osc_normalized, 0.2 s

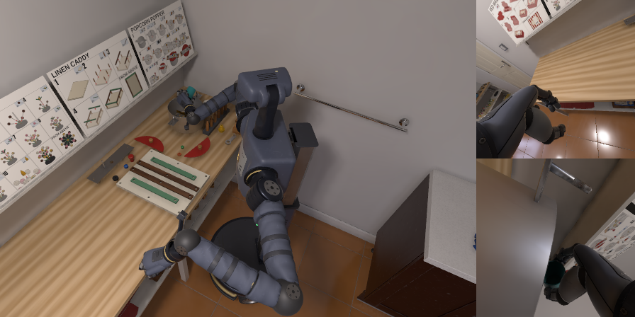R 354 -636 1036, -34 -93 -15, 88 -37 30, 45, tips 15 15 124, 24 75 125, 6 76 126, -10 43 56, -22 42 51. L 431 399 1123, 0 0 -100, -100 0 0, 33, tips 14 -23 124, 23 -70 125, 6 -71 125, -10 -40 66, -22 -39 60. Base. Camera 274 784 2090, -12 -65 -75, -99 10 7

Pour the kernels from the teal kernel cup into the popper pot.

[-0.013, -0.019, 0.000, 0.153, -0.105, 0.000, 0.36, 0.008, 0.000, 0.006, 0.000, 0.000, 0.000, 0.000, 0.000, 0.000, 0.000, 0.000, 0.000, 0.000, 0.000, 0.000, 0.000, 0.000, 0.000, 0.000, 0.000, 0.000, 0.32, 0.000, 0.000, 0.000, 0.000, 0.000, 0.000, 0.000, 0.000, 0.000, 0.000, 0.000, 0.000, 0.000, 0.000, 0.000, 0.000, 0.000, 0.000]
